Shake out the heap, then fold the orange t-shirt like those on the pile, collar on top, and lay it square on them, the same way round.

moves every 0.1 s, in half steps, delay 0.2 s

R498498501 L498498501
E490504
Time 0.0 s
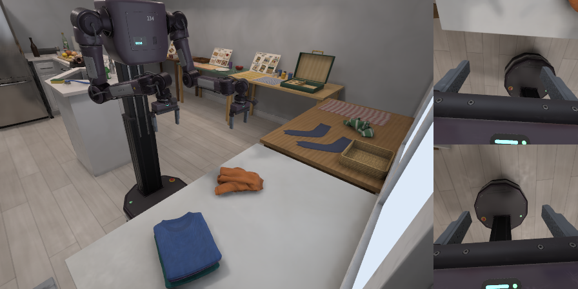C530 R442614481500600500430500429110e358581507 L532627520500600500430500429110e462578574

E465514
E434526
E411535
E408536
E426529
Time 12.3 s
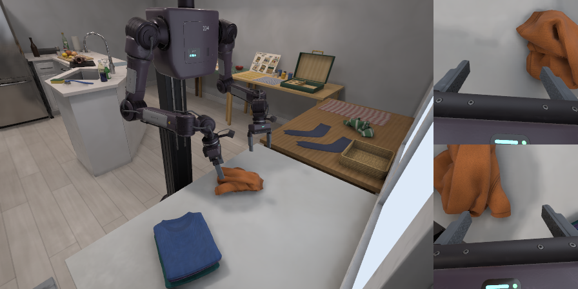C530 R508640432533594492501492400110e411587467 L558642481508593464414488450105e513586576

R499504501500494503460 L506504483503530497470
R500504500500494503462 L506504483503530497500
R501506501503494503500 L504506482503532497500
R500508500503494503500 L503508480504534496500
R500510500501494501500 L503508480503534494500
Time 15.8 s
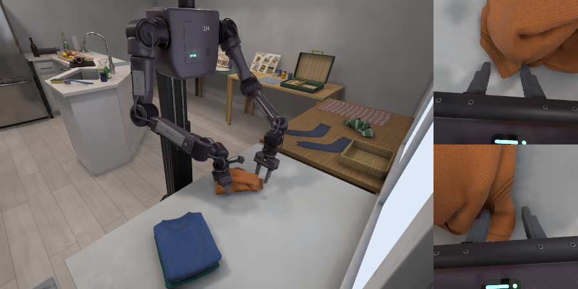C530 R515669433520598506527500404048e426586455 L557670454484598486431499572046e544577534

L496502501
hold
hold
hold
hold
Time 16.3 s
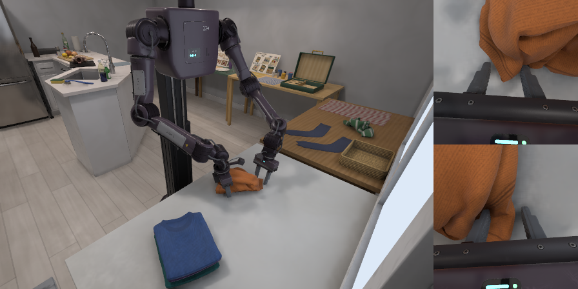C530 R515671433520598506527500404048e427586455 L557672454485598486431500572046e543577533

R499508504 L497506500
hold
R500510503 L496508501
hold
hold
hold
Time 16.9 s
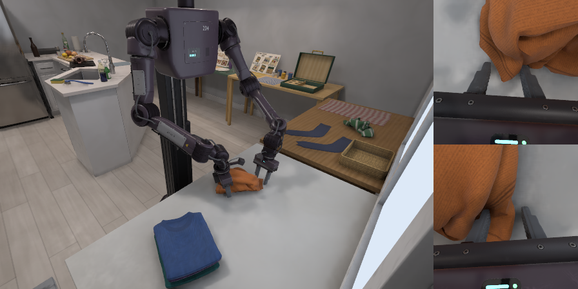C530 R516671433520598506527500404048e428586454 L557672454485598486431500572046e543577532

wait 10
R497508503500500500488 L496506501500500500491
R497504503
L496502501
R497502503 L496500501
R497500503
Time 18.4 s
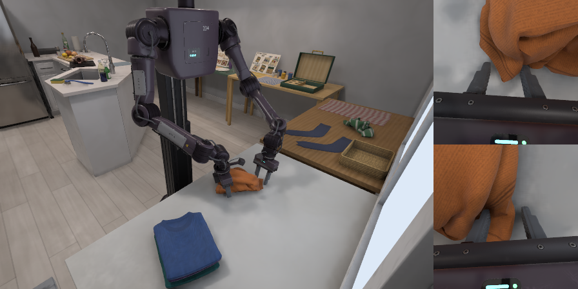C530 R516671433520598507527501404048e428586454 L557672454485598486431500572046e543577532

L497500503500500500497
L497500503500500500490
hold
L499500501499500501509
hold
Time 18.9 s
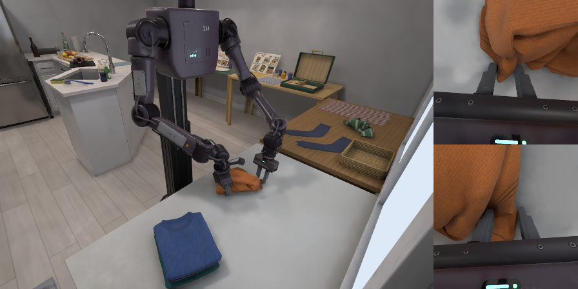C530 R516671434520598507527501404036e427586455 L557672454485598486431500572027e543577533

hold
hold
R497502500497500500497 L499500501500500500497
L499500501500500500497
hold
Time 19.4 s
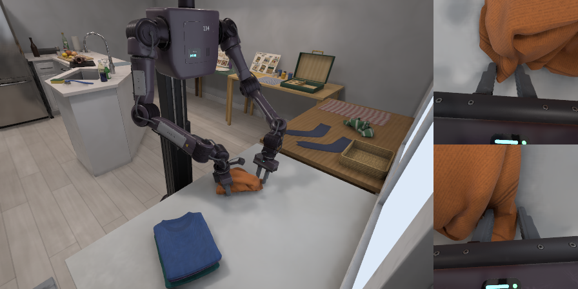C530 R516671434520598507527501404036e427586455 L557672454485598485431500572036e543577533

hold
R497502500500500500497
L499500501500500500497
R499502499500500500497
hold
